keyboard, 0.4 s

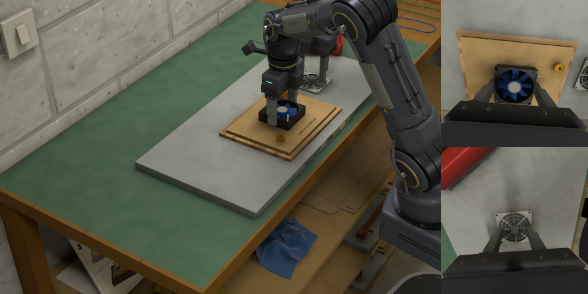R 194 938 1580, 0 100 0, 82 0 -57, 52. L 108 932 1405, 0 100 0, 57 0 82, 79. Base. Camera 986, -2 59 81, 100 4 0

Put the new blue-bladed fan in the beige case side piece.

R> d1 f8 w1 x18 L> x10
